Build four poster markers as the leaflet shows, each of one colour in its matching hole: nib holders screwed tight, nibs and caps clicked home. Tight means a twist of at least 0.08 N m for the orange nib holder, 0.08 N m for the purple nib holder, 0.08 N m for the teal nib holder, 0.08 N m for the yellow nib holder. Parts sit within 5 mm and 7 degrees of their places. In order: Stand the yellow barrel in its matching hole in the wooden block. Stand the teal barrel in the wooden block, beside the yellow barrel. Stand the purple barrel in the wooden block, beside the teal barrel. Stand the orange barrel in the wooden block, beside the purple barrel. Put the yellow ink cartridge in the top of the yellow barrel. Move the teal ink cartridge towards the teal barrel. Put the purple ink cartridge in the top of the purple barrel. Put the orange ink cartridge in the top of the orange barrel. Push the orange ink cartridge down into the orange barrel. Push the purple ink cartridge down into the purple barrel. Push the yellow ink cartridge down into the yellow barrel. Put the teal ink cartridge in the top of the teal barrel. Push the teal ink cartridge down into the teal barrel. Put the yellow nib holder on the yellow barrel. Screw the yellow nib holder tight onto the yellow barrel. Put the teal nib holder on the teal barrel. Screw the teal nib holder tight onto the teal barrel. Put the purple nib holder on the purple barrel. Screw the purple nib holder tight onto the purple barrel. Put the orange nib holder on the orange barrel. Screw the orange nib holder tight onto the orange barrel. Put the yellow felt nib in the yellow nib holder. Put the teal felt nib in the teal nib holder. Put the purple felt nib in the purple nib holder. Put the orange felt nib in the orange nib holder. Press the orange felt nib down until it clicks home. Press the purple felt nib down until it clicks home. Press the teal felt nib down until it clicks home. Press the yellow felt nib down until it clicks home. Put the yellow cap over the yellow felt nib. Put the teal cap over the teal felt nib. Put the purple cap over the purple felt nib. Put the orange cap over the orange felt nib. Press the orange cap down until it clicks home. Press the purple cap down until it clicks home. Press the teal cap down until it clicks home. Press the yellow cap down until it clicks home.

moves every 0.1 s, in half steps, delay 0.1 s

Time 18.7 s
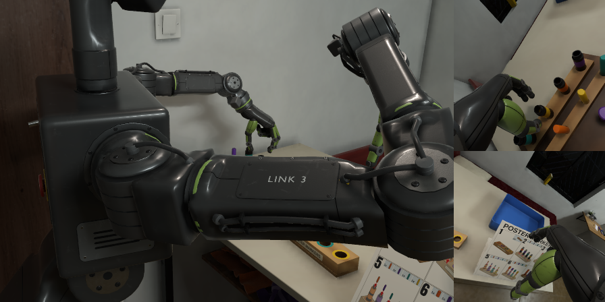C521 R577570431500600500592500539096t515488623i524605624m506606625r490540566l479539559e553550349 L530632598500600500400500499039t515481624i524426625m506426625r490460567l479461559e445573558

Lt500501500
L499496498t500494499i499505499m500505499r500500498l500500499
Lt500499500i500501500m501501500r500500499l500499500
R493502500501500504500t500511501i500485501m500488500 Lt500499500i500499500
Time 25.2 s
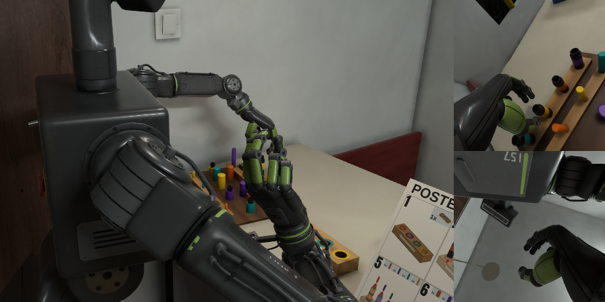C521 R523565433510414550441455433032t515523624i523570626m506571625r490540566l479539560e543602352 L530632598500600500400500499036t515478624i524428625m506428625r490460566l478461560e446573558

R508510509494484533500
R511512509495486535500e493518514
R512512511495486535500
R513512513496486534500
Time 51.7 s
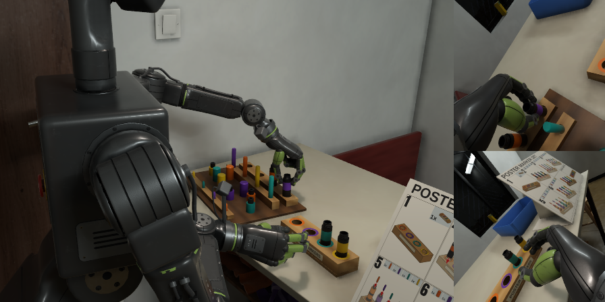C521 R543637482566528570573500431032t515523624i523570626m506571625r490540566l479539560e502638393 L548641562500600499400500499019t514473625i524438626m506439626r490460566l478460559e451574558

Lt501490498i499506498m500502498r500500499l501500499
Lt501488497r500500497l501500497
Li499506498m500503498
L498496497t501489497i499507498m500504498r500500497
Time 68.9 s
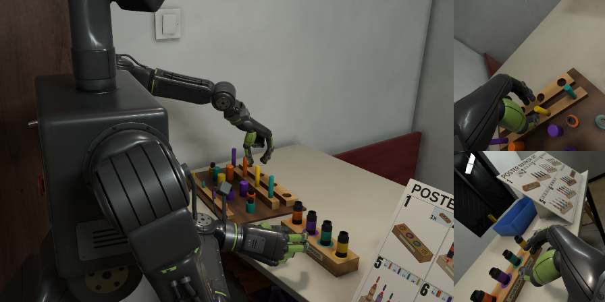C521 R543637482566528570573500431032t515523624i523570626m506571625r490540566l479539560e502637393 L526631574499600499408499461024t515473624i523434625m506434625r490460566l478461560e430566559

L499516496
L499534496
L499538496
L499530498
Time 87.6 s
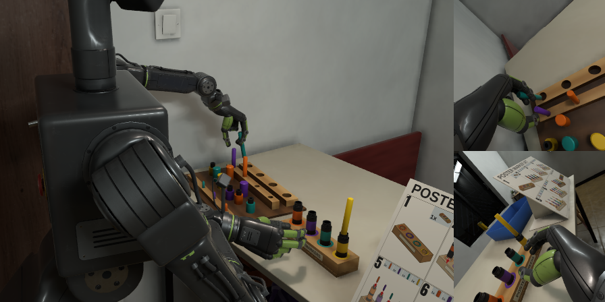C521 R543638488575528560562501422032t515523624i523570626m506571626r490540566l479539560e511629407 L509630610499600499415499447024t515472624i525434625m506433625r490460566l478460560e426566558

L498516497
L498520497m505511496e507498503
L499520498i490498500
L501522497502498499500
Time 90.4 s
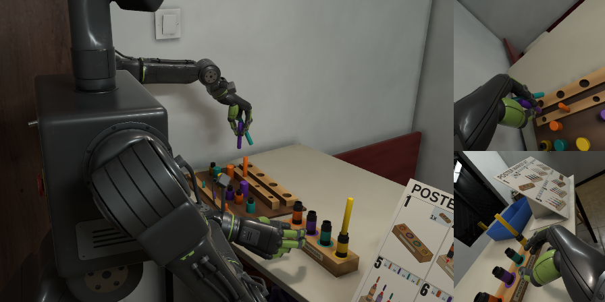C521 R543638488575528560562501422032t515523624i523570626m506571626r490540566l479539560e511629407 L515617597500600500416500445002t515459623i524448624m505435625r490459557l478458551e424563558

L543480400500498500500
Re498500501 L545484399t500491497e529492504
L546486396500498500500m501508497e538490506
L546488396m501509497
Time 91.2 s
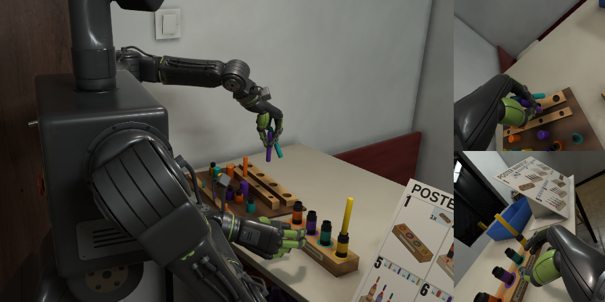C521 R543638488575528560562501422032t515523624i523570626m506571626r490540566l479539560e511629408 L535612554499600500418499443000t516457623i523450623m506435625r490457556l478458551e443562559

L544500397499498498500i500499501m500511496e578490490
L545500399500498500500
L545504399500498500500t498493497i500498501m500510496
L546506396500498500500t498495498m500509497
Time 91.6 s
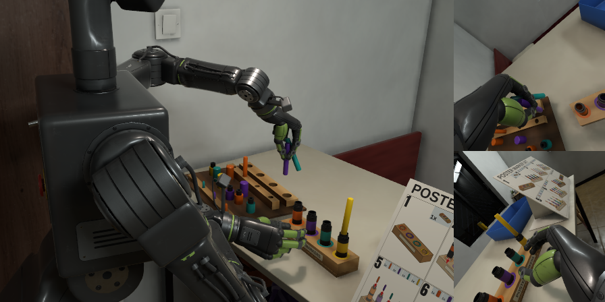C521 R543638488575528560562501422032t515523624i523570626m506571626r490540566l479539560e511629408 L545613532499600500419500441000t516457623i523450624m506436625r490457556l478458551e461561556

L543510400500498500500t498493497
L541514407500498500500t499495498i500498501e583506463
L534518419t499495498e574506459
L522526444e547508473
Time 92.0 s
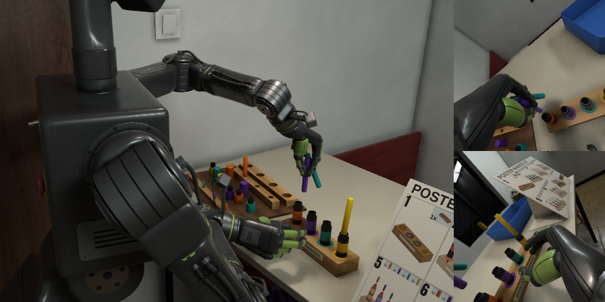C521 R543638488575528560562501422032t515523624i523570626m506571626r490540566l479539560e511629408 L554616512499600500420500440001t515458623i523449624m505435625r490457556l478458551e480562548

L510528472e525514483
L503516491
hold
hold
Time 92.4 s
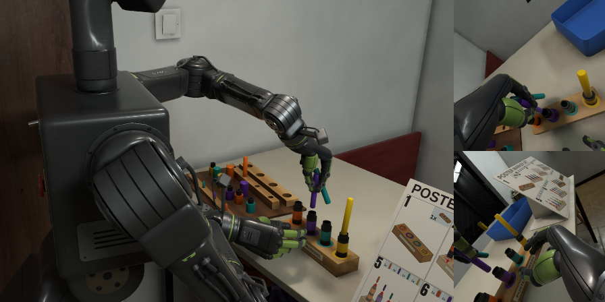C521 R543638488575528560562501422032t515523624i523570626m506571626r490540566l479539560e511629408 L556621507499600500420499440001t515458623i523449624m505435625r490457556l478458551e483564546

hold
L496500491498498497500
L494502487495498496500
L495500489495500496500
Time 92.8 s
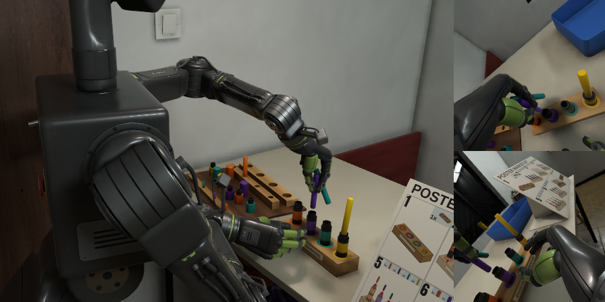C521 R543638488575528560562501422032t515523624i523570626m506571626r490540566l479539560e511629408 L556621506501600499420500440001t515458623i523449624m505435625r490457556l478458551e482565546

hold
hold
hold
L499500498501500502500
L499502498t498495498i501497501
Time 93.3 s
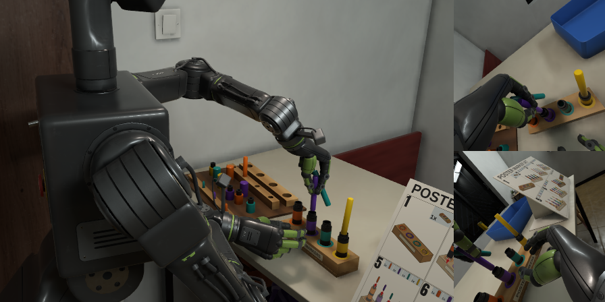C521 R543638488575528560562501422032t515523624i523570626m506571626r490540566l479539560e511629408 L556621505502600497420500440001t515458623i523449624m505435625r490457556l478458551e482565546

L499504498
L501504497
L501504497
L499504498
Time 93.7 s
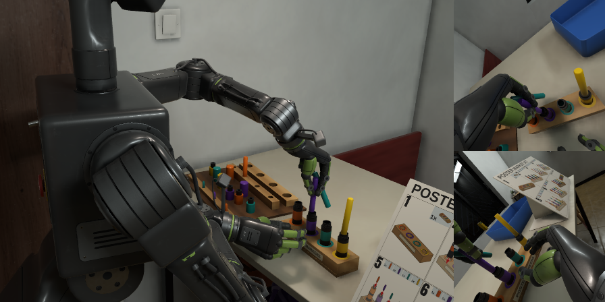C521 R543638488575528560562501422032t515523624i523570626m506571626r490540566l479539560e511629408 L556623505501600498420499440002t514458623i524448624m505435625r490457556l478458551e482566546

L499504498
L498504497
hold
hold
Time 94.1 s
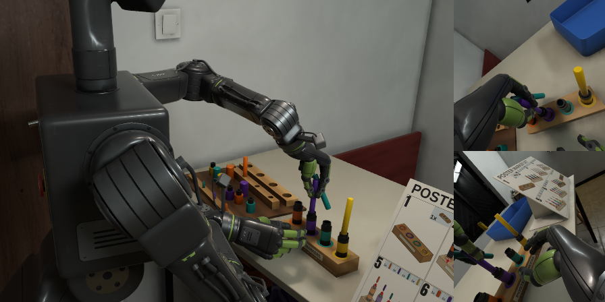C521 R543638488575528560562501422032t515523624i523570626m506571626r490540566l479539560e511629408 L556624505501600498420499440001t514458623i524448624m505435625r490457556l478458551e482566546

hold
L497498499496500498500
L498498501494500495500t500496499i500499500m500507497
L498498501t500499500m500502499
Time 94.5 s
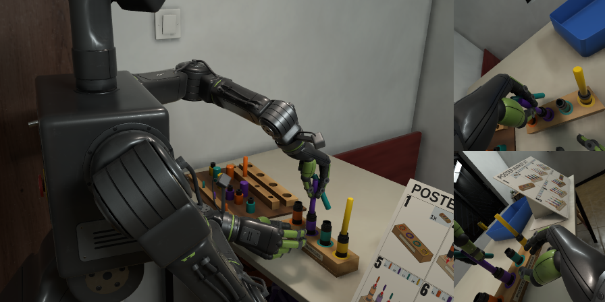C521 R543638488575528560562501422032t515523624i523570626m506571626r490540566l479539560e511629408 L556624505503600495420499440002t514458623i524448624m505435625r490457556l478458551e481567547

Lt500501500m500499500
L498498497499500498500t500503500i500496500m500497500
Lt500505500i500494500m500495500
L499496498t500511501i501486501m501494500r500502503l500500503
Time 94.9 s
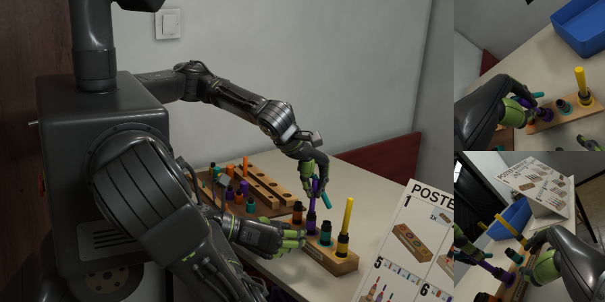C521 R543638488575528560562501422032t515523624i523570626m506571626r490540566l479539560e511629408 L556624505504600494420500440008t514461623i523446624m505431626r490457556l478458551e480567547

Lt501510501i501484501m501495499r500502506l500501503
Lt501508501i500485501m502497499r500501504l501502506
L501494497i499489501m502501499r500500502
L501478497m502504499r500500502l500500503
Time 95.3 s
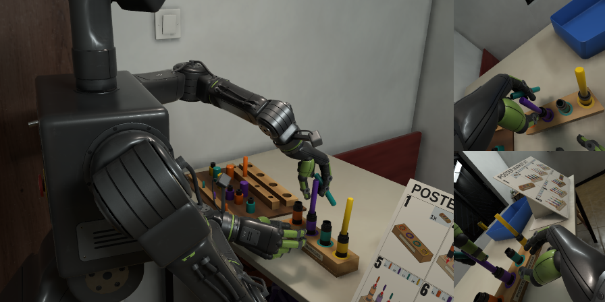C521 R543638488575528560562501422032t515523624i523570626m506571626r490540566l479539560e511629408 L556624505504600494420500440030t515471624i525432625m505421626r490459561l479460557e480567547

L498456497t500501500i498495501m502507499l500500502
L498432497m502508498r500500502l500500502
Re499500498 L495418503i497496501m502510498r500500502l500501502e495456503
L484430533501502502500i497497501m503511498r500500502
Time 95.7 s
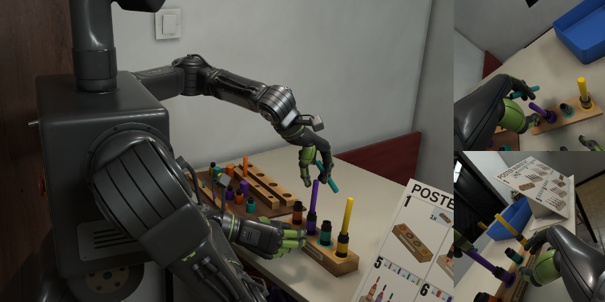C521 R543638488575528560562501422032t515523624i523570626m506571626r490540566l479539560e511629408 L556611506504600494420500440031t515472624i525431625m505421626r490459563l479460559e479561548

L470454566501504502500m503512498r500500502
L460480587501504502500i497497501m503512498
L457494593501504502500m503513497r500501501
L457502593503506501500m503513497r500501501
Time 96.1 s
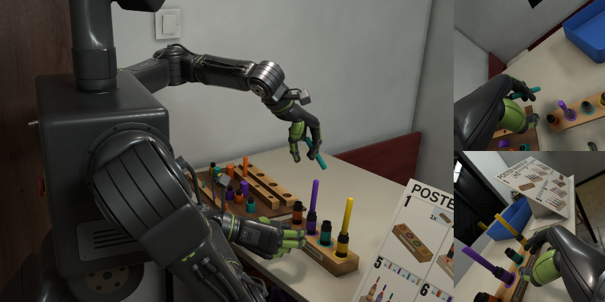C521 R543638488575528560562501422032t515523624i523570626m506571626r490540566l479539560e511629408 L548605523503600495419499442028t515472624i524435625m505424626r490459565l478461560e463559555

L458504591503506501500m503514497e415504521
L458508591504504502500e415500517
L458510594501504502500m503514496
L457514593501504502500i498492501m503514496
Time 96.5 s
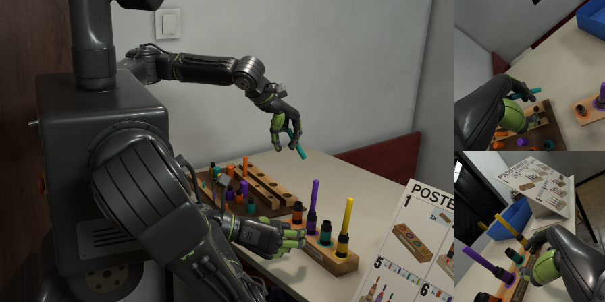C521 R543638488575528560562501422032t515523624i523570626m506571626r490540566l479539560e511629407 L539608543502600496416499445027t515472624i524436625m505425626r490460566l478461560e445560559

L458514594503504501500m503514496
L458518591503504501500i498491501m503515495
L460520590503504501500i498490501
L459524589504504502500m503515495
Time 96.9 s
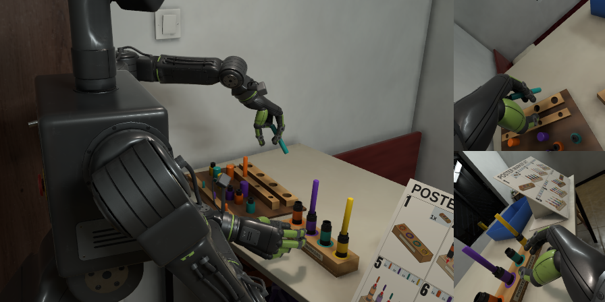C521 R543638488575528560562501422032t515523624i523570626m506571626r490540566l479539560e511629407 L530612564501600497415500448026t515472624i524437625m505426626r490460566l478461560e432562559

L459528589502504503500i497489501m503516495
L460534587503506501500i497488501
L463538584
L466546571503504501500i497487502
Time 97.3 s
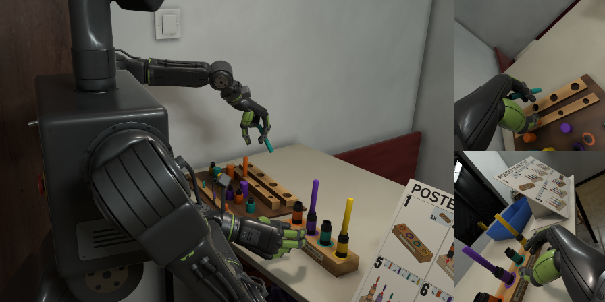C521 R543638488575528560562501422032t515523624i523570626m506571626r490540566l479539560e511629407 L522620583500600498413499451026t515472624i524436624m505426625r490460566l478461560e426564558

L472550555m503517495
L483546531503502501500i497486502
L493536512503502501500m503518494
L500520500i496486501
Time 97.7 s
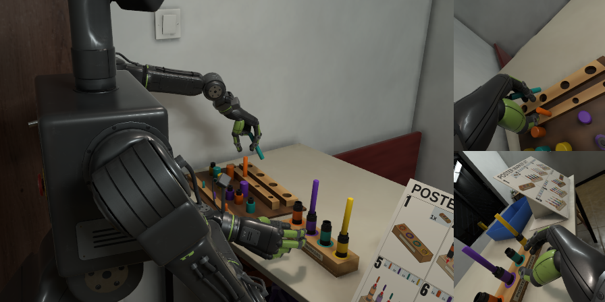C521 R543638488575528560562501422032t515523624i523570626m506571626r490540566l479539560e511629407 L518630592499600500412499453027t515472624i524435625m505425626r490460566l478461560e426566558

L501504497500500500500m503519494
hold
L498496497i496485502
Lm503520493
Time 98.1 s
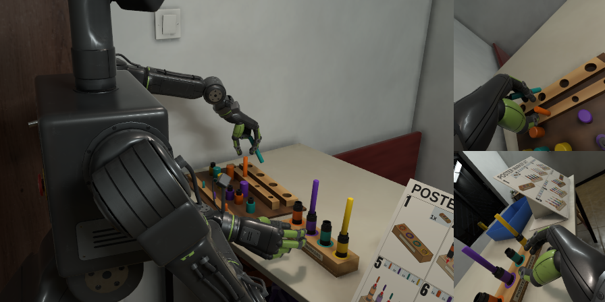C521 R543638488575528560562501422032t515523624i523570626m506571626r490540566l479539560e511629407 L518631592499600499412499453027t515472624i524436625m506425626r490460566l478461560e426566558

hold
L501500497i495485501
L499516496m503521493
L499532496e509498503
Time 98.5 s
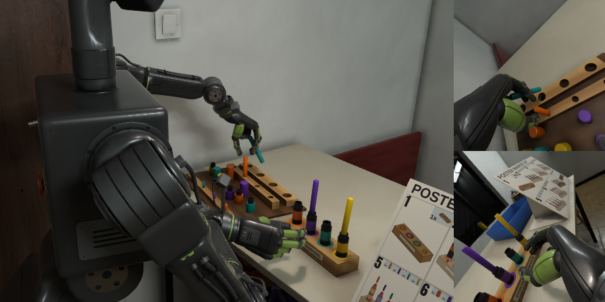C521 R543638488575528560562501422032t515523624i523570626m506571626r490540566l479539560e511629407 L518632592499600499412499453027t515472624i524435626m506425626r490460566l478461560e426566558

L498536497e507502500
L499528498i494484501m502522492e508504502
L498530497e507508500
L501526497t500497500i498497501m503512496
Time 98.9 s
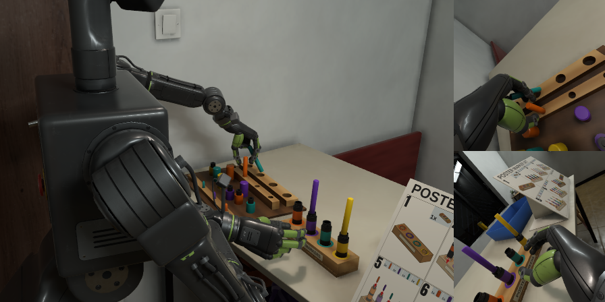C521 R543638488575528560562501422032t515523624i523570626m506571626r490540566l479539560e511629407 L518640592499600499412499453027t515472624i524435626m506425626r490460566l478461560e428567559

L499518498i499503500m501505499
L499508498t500497500i500505500m501502499
Lt500497500i500504500m500501500
Li500504501
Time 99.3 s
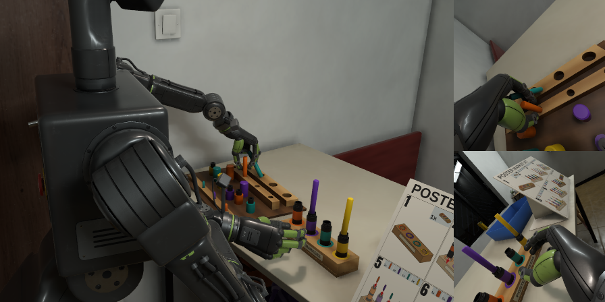C521 R543638488575528560562501422032t515523624i523570626m506571626r490540566l479539560e511629407 L518643592499600499412499453020t515469624i524442625m506426625r490460566l478461560e429568559

Lt500497500i500504500
Lt500497500i500505500
Li500506500
Li499502499m500502499
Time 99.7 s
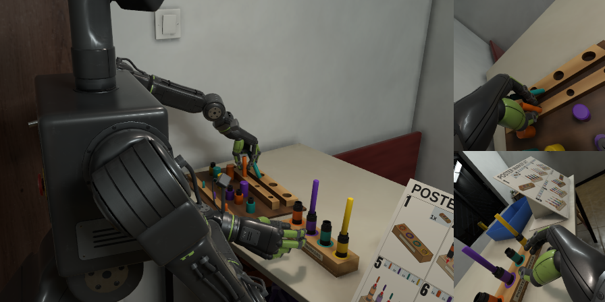C521 R543638488575528560562501422032t515523624i523570626m506571626r490540566l479539560e511629407 L518643592499600499412499453014t515466624i524446626m506427625r490460566l478461560e429568559

Lt501494498i499504498m500506499r500500498l501500498
Lt501489496i498505497m500508498r500500497
Lt501491497i499503498m500506499r500500498
Lt500501500i500495500m500503500
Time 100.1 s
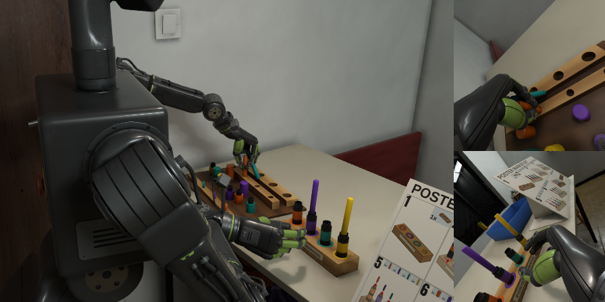C521 R543638488575528560562501422032t515523624i523570626m506571626r490540566l479539560e511629407 L518643592499600499412499453003t516460622i523450624m506433624r490460564l479461558e429568559

L499488498t500510502i502487501m500501501r500500502l500500502
L499472498t499513502i501484502
L501460497499502498500i501484502
L498458497i500486501m501505499
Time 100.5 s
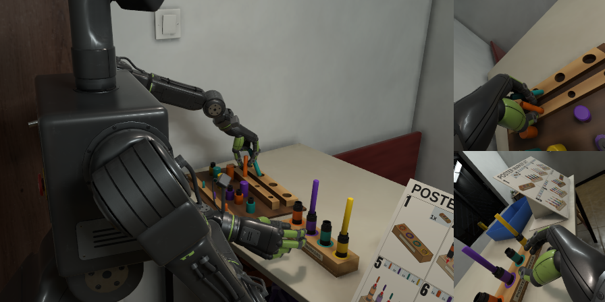C521 R543638488575528560562501422032t515523624i523570626m506571626r490540566l479539560e511629407 L518639592500600499412499453022t515471624i524439625m505428626r490460566l479461559e428567559

L498458497500500500500i499489501m501507499
L499458496i499490501m502508498
L501468497i498491501m502510498
L499482498m502511497
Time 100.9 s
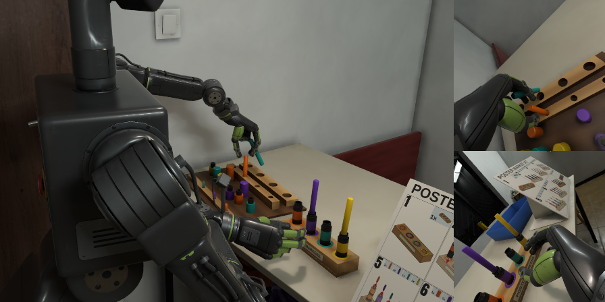C521 R543638488575528560562501422032t515523624i523570626m506571626r490540566l479539560e511629407 L518631592500600499411499454027t515473624i525433625m504428627r490460566l479461560e426565558

L499494498m502511497
Li497494501m502512497
Li497495501
Lm503512497
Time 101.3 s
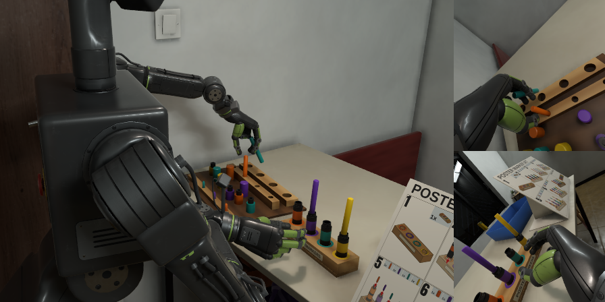C521 R543638488575528560562501422032t515523624i523570626m506571626r490540566l479539560e511629407 L518631592500600499411499453027t515473624i525432625m504431626r490460566l479461560e426565558

Li497496501
L499500498i496496501m503511496
Li496496501
Lm503511496
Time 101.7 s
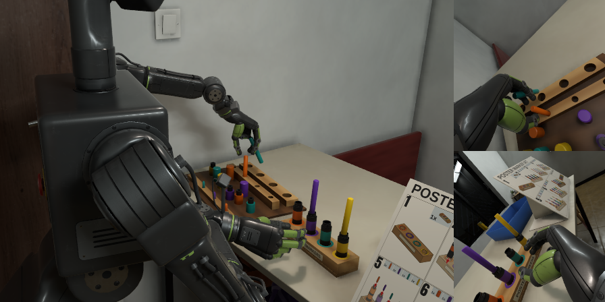C521 R543638488575528560562501422032t515523624i523570626m506571626r490540566l479539560e511629407 L518631592500600499411499453025t515473624i525433626m505433625r490460566l479461560e426565558

L499498498502500499500i496496500
hold
hold
Lm503511496
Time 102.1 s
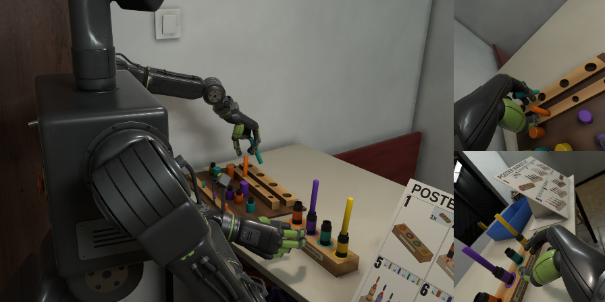C521 R543638488575528560562501422032t515523624i523570626m506571626r490540566l479539560e511629407 L518631592500600500411500453024t515473624i524435625m505433625r490460566l479461560e426565558

Li495494501
L498512497
L498530497
L499536498i496493501
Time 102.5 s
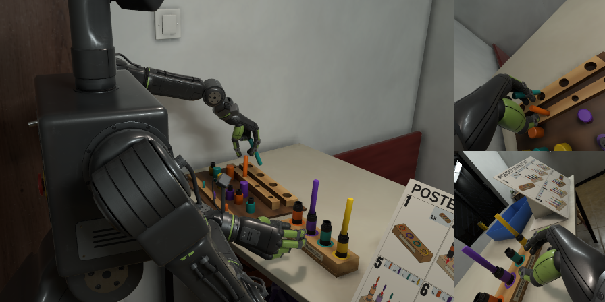C521 R543638488575528560562501422032t515523624i523570626m506571626r490540566l479539560e511629407 L518635592500600500412500453023t515473624i523436625m505433625r490460566l479461560e427566558

L501530497500500500500
L501526497i496490501m503512496
L498526497t500497500i498497501m503511497
L498520497t500495500i500502500m501507499
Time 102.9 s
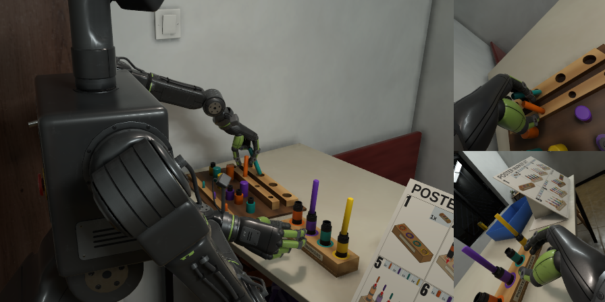C521 R543638488575528560562501422032t515523624i523570626m506571626r490540566l479539560e511629407 L518642592500600499412499453023t515473624i523438625m506431626r490460566l479461560e428568559

L498510497i500502501m501502500
Lt500496500i501500501
L501500497t500496500i501501501m500501499
Lt500496500i501503501
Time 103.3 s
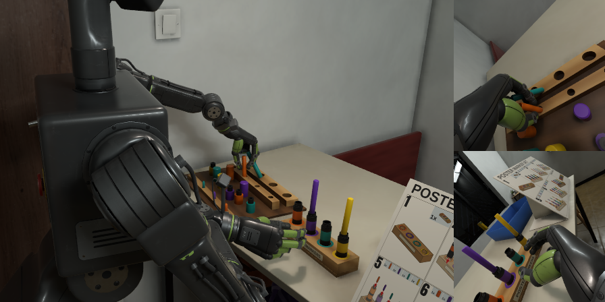C521 R543638488575528560562501422032t515523624i523570626m506571626r490540566l479539560e511629407 L518643592500600499412500453014t515467624i523444625m506431626r490460566l479461560e429568559

Lt500496500i500503501
Lt500496500i500504500
Lt500496500i500505500
Lt501497499i499503499m500502500
